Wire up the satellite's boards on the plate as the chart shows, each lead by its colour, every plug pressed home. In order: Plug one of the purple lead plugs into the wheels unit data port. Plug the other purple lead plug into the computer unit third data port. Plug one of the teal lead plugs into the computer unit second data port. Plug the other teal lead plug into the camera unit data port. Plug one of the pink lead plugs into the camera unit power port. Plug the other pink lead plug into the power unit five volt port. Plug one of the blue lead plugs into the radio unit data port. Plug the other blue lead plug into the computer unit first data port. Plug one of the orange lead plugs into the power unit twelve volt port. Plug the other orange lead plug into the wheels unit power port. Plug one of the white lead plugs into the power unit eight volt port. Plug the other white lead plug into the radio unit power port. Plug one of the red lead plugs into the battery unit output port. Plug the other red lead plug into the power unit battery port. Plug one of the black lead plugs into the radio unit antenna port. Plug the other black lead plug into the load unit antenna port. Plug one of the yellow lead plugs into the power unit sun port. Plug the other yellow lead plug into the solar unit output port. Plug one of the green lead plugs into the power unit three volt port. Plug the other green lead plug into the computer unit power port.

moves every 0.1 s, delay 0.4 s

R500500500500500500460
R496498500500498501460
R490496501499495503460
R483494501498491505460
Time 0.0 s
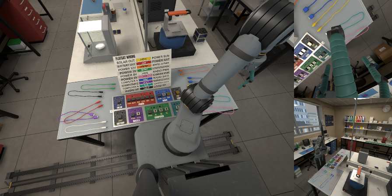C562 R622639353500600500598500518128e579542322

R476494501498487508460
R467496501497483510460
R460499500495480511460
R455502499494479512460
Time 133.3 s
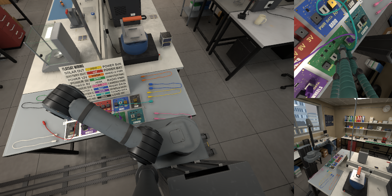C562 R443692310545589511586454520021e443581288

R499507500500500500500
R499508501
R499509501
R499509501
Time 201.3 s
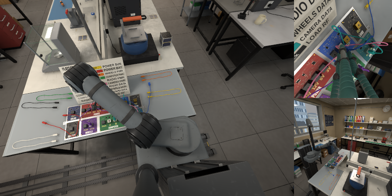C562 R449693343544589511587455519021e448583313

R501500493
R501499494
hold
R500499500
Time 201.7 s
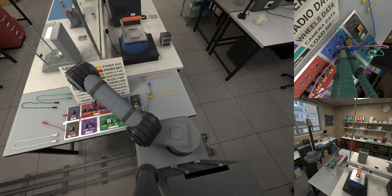C562 R448693346544589511587455519021e448584315

hold
hold
hold
R500500500500499499500
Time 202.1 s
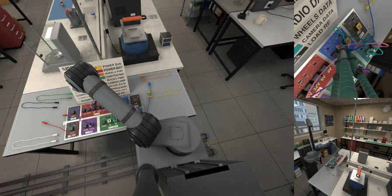C562 R449693344544589511587455519021e448583314

R500501500501499498500
R500502500
R500504499
R500505500
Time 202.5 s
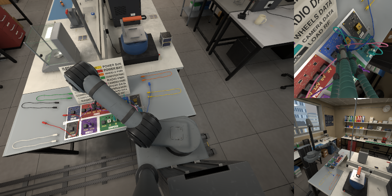C562 R449693344544589511587455519021e448583314

R500506500
R499506500
R499508500
R500509500
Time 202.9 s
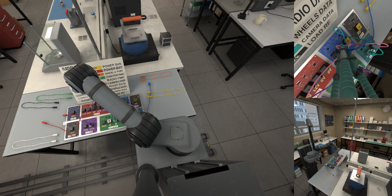C562 R449694344546588512586453519021e447584313

R500510500
hold
R500506500499500501500
hold
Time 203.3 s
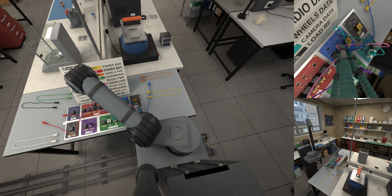C562 R448695344546588513586452518021e446586314

hold
R500502500
R500499500
hold
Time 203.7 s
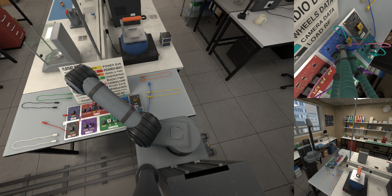C562 R448696344546588512586452519021e445587314

hold
hold
hold
R500498500
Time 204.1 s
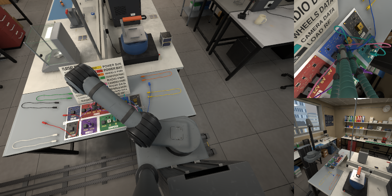C562 R449696344546588512586453519021e446586314

hold
hold
R499498500500500500512
hold
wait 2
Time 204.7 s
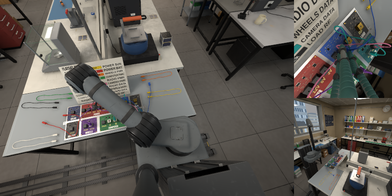C562 R449696344545588512586453519021e447586314

hold
hold
R500499499
R499494499
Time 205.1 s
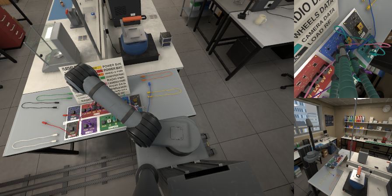C562 R449695344545588512586453519033e447585314

R495489499
R490484498
R486481497
R483478496
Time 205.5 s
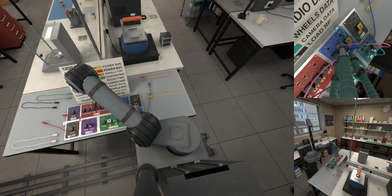C562 R449695344545588512586453519033e447585314

R484472497
R490465498
R498457501500498502500
R503450504499494505500
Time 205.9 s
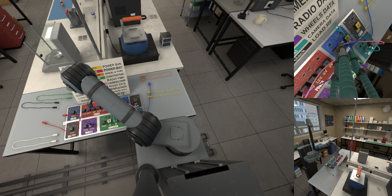C562 R444687343545589512586453519033e446582312

R511458508496491510500
R521477513494489516500e544459498
R530492517492489519500
R534495518490491521500
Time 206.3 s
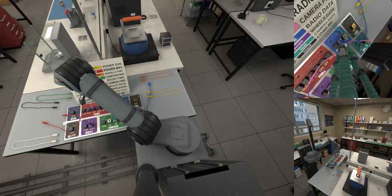C562 R440673342544589512587455520033e449573309

R538494521489494522500
R541495523489498523500
R541496522489502523500
R540498520489507522500
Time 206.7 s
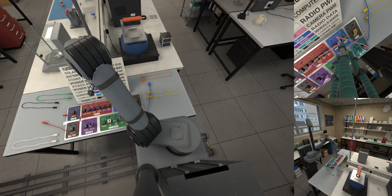C562 R450662348517598509590481539033e467556308

R537501518490512522500
R534503516492516520500
R530504513495519518500
R528504511497520517500
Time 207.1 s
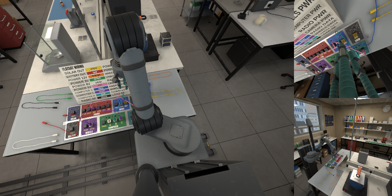C562 R467660357484598494590518541033e491548319

R525505510498521515500
R523506509499522513500
R522507508501522512500
R520507507502523512500
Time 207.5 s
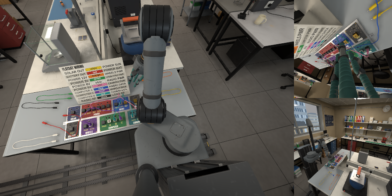C562 R481661364454588492587547515033e511549333

R519507506502523511500
R518508506503523510500
R517511506504524509500
R516512505504524508500
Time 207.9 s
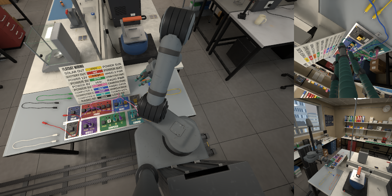C562 R492664368437577511576564488033e527553338

R515514505505524507500
R515516505505524506500
R514519505505524506500
R513522505506524505500
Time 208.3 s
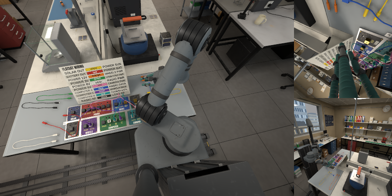C562 R500668372434565538556576467033e541561336

R512526504506525503500e495547489
R511530504505526502500e481548495
R509533504504524501500e476552506
R507535505503520500500
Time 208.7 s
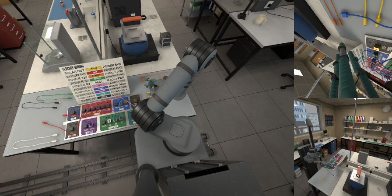C562 R506675374447554565534584457033e551575332

R505534506502514500500
R501526506502507500500
R498516504501503500500
R498506502
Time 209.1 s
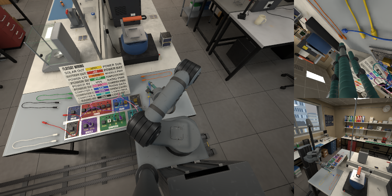C562 R512688376472547584515588455033e547596331

hold
R499500501
hold
R499502508499500500500
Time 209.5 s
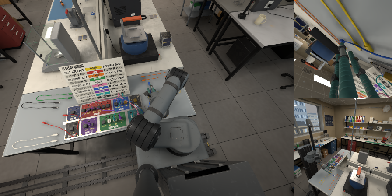C562 R512698378480545587510589456033e540611333

R498505522498501500500
R497509531497502499500
R497510531497502499500
R497509523
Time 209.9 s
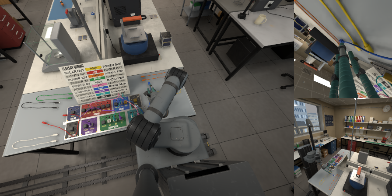C562 R512698378481546587510589455033e539611334

R499508513498501500500
R500507506
R500506502
hold
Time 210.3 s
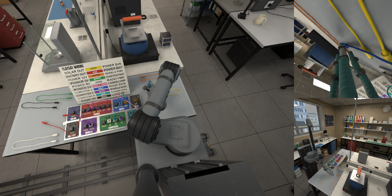C562 R511702390483548586509588453033e532610343

R499502500
hold
hold
R499503500500499500483
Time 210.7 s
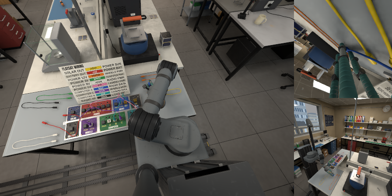C562 R511704393484549585509587451033e530612346

hold
R498503501
hold
hold
hold
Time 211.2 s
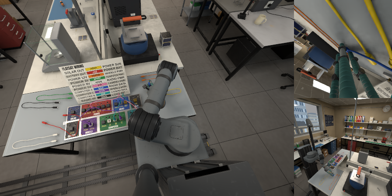C562 R511705393483549586510587452028e530612346

hold
R499501500499500500504
hold
hold
hold
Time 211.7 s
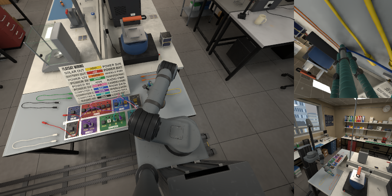C562 R510705393483549585510587452022e529613346

hold
hold
hold
R499491500500499500500
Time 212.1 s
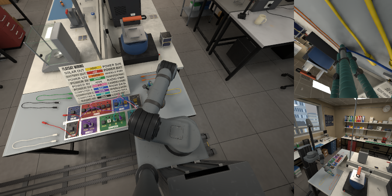C562 R510705393484550585510587451021e529612346

R498480500500498500500
R498468502502496501500
R495459503503492501500
R490449505505485502500
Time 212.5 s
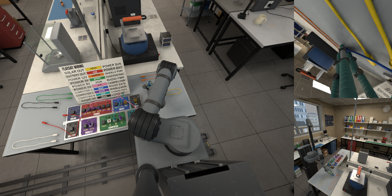C562 R510705393484550585510587451021e529612346

R486443507506478503500
R483446506507474504500
R480453503506472504500
R478463500505472503500
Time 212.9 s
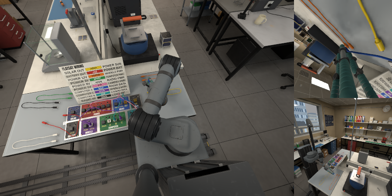C562 R509692394478548585512588453021e532600345

R477471497503471502500
R475479495502471502500
R474485493501472502500
R472491490500472501500
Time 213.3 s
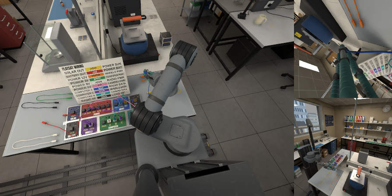C562 R502672396452542577522591465021e541581342

R470495487500472498500
R468497483499473496500
R467498479498474493500
R466498474499476490500
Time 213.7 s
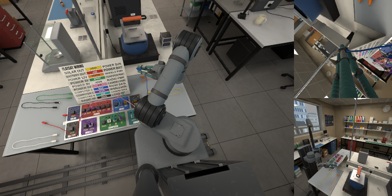C562 R490660393421538548532593480021e542575346

R465498469500478486500
R464499464501481482500
R464499459502484478500
R466500456504488476500
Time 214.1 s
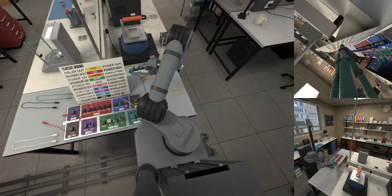C562 R477658386411544511544590494021e533573353

R470500454505491474500
R473501454505494473500
R475501455506497473500
R476501456506499473500
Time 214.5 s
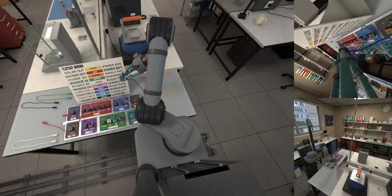C562 R461658370426566487565575511022e513562345

R477500455506500473500
R478501456506500473500
R479501457507500473500
R481501457507500472500
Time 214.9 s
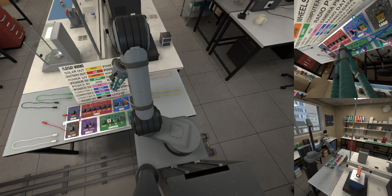C562 R450658353454588487585548522021e492550321

R484503458507501473500
R488510460507502473500
R491520463506502475500
R493538473504501482500
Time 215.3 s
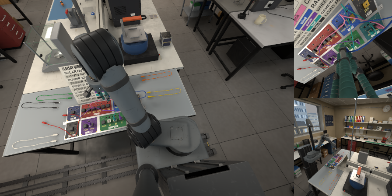C562 R440658330497600497597504525021e475549300

R497553484502501489500
R500555492500501495500
R501548497
R501536499
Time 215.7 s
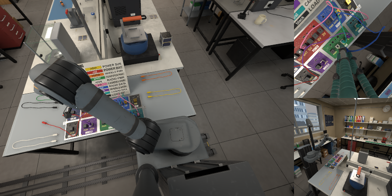C562 R434662313535593507591464522021e453561290

R501525499500500501500
R501513500
hold
hold
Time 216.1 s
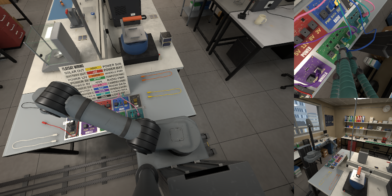C562 R433684308546588509586453520021e440579289

hold
hold
hold
R500501500
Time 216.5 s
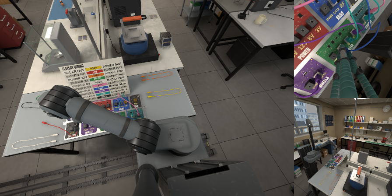C562 R433691308545589509586454520021e438583289

hold
R500501501
hold
R500500500
hold
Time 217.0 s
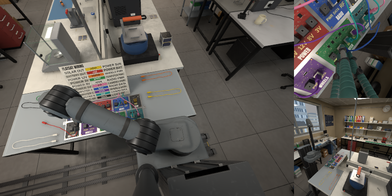C562 R433691308545589509586454520021e438583289

hold
R500502499500500499490
R500503499
R500504500
R500504500
